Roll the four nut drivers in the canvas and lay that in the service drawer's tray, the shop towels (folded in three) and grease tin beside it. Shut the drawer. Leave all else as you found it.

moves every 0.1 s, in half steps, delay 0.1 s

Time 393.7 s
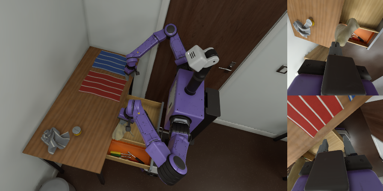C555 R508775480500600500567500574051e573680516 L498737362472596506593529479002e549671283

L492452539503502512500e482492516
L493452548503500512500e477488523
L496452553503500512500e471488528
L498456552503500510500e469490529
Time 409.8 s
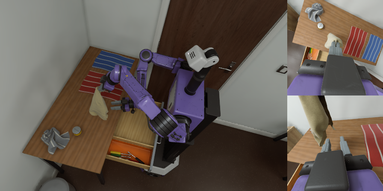C555 R476771408403526498498500600033e533712480 L464708398448585512508491599002e539651322

R464500494e497514490
R467500497e500510497
R468502498
R470502499
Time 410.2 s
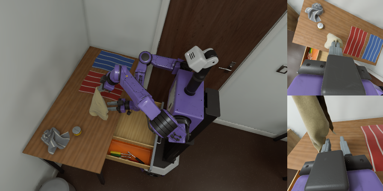C555 R470771407403526502502500600033e532715477 L464708398448585512508491599002e539652322

R472504501
R472504501
R473504502
R476504502
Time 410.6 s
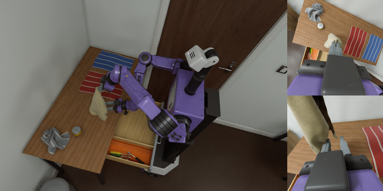C555 R464772407403526502502500600033e532716477 L464708398448585512508491599002e539651322

R482504501
R486504502
R492504501
R494502501
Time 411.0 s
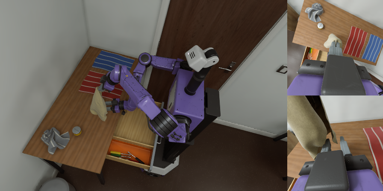C555 R460773407403526502502500600033e532717476 L464708398448585512508491599002e539651322

hold
hold
R500500500
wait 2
R500500500500500500494
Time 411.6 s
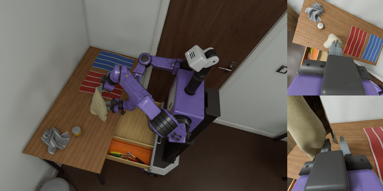C555 R459773407403526502502500600033e532717476 L464708398448585512508491599002e539651322

hold
hold
R500500500500500500494
hold
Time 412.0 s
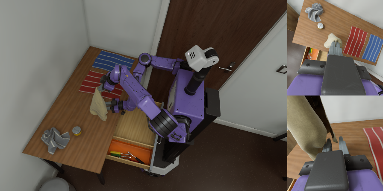C555 R459773407403526502502500600020e532717476 L464708398448585512508491599002e539651322

R500500500500500500494
hold
R502500501500500500495
hold
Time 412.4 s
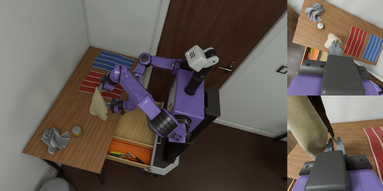C555 R459773407403526502502500600009e532717476 L464708398448585512508491599002e539651322

R500500500500500500497
hold
R500500500500500500497
hold
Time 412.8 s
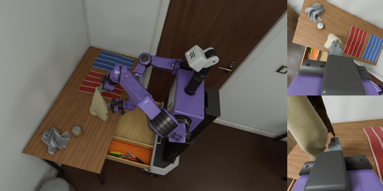C555 R459773407403526502502500600001e532717476 L464708398448585512508491599002e539651322

hold
R500498500500500500504
hold
hold
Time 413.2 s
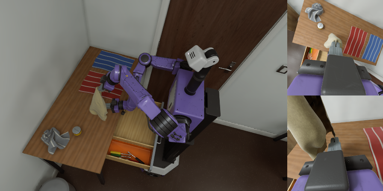C555 R459773407403526502502500600002e532717476 L464708398448585512508491599002e539651322

hold
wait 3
B504500500
B517500500
B533500500
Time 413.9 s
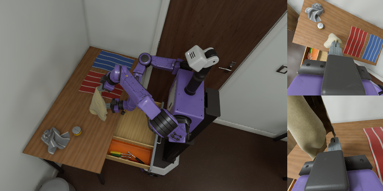C555 R459773407403526502502500600002e532717476 L464708398448585512508491599002e538651323

B544500500
B545500500
B536500500
B520500500
